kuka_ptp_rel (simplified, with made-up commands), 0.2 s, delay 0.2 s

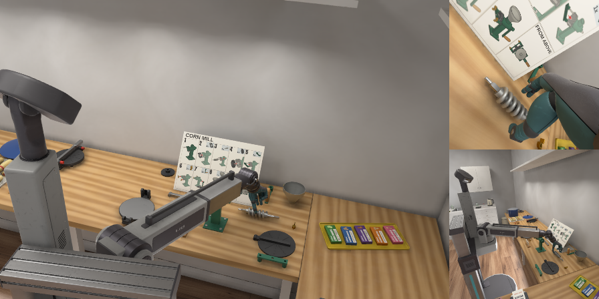R joints 32 84 198 -3 -52 -28, 694 -412 60, -20 -27 -94, 97 -17 -16, 69, tips 15 6 122, 24 89 123, 6 90 123, -9 31 78, -18 32 70. Torso joints 697. Base. Camera -878 -368 1285, 86 7 -51, 11 -99 5

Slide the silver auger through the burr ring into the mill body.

PTP_REL {A1 -0.01, A2 -1.22, A3 1.9, A4 -0.06, A5 1.22, A6 0.09}
GRIP(57.8)
SET_thumb({thumb_x 0.0, thumb_y 0.9, thumb_z 0.0})
SET_index({index_x 0.0, index_y -3.9, index_z 0.1})
SET_middle({middle_x 0.0, middle_y -2.6, middle_z 0.0})
